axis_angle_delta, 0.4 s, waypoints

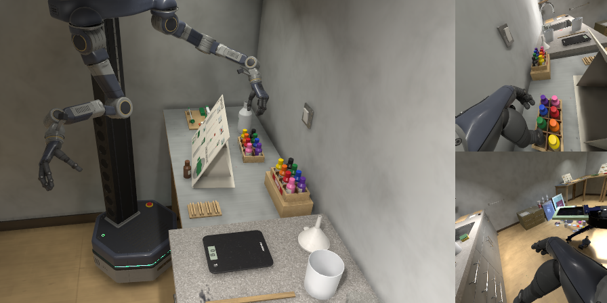R 358 -559 241, 76 7 -64, 9 -100 0, 96, tips 15 -12 123, 21 106 124, 4 106 125, -13 107 122, -28 104 102. L 516 378 210, -4 -31 -95, -98 22 -3, 50, tips 15 -14 124, 24 -80 125, 6 -79 126, -10 -40 66, -21 -39 60. Base. Camera 1420 -1107 1067, -48 69 -54, 79 61 6

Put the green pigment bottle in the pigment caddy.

right position: 0.0 0.0 0.0; rotation: 0.62 0.78 -0.09 0.1; thumb: 0.0 0.0 0.0
left position: -1.2 0.3 4.0; rotation: -0.04 -0.01 -1.00 6.3; gripper: 5.0; thumb: 0.0 0.0 0.0; index: 0.0 0.0 0.0; middle: 0.0 0.0 0.0; ring: 0.0 0.0 0.0; little: 0.0 0.0 0.0
base: 0.0 0.0 0.0
